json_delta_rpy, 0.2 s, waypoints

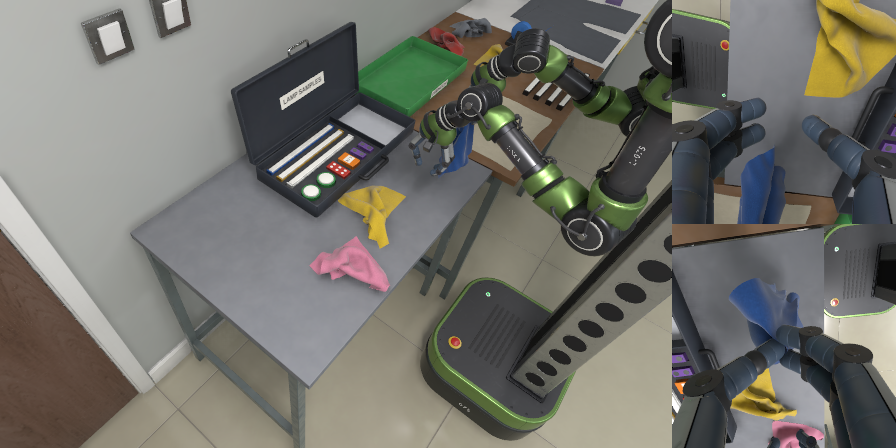R 421 -47 1027, 0 0 -100, -100 2 0, 0, tips 0 -8 144, 12 3 146, -12 3 146. L 436 162 983, 1 0 -100, 99 11 1, 29, tips 0 24 146, 12 -23 147, -12 -22 146. Base. Camera 115 1000 1761, 37 -52 -77, -77 -63 5

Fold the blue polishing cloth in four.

{"right": {"position": {"x": -28.5, "y": 2.9, "z": -5.5}, "rotation": {"roll": 0.0, "pitch": 0.3, "yaw": 0.0}, "thumb": {"thumb_x": 0.0, "thumb_y": 10.5, "thumb_z": -4.9}, "index": {"index_x": 0.0, "index_y": -8.0, "index_z": -4.0}, "middle": {"middle_x": 0.0, "middle_y": -9.4, "middle_z": -4.5}}, "left": {"position": {"x": -3.2, "y": -0.5, "z": -1.6}, "rotation": {"roll": 0.0, "pitch": 0.2, "yaw": -0.2}, "thumb": {"thumb_x": 0.0, "thumb_y": 0.3, "thumb_z": 0.1}, "index": {"index_x": 0.0, "index_y": 0.1, "index_z": 0.1}, "middle": {"middle_x": 0.0, "middle_y": 0.1, "middle_z": 0.1}}}
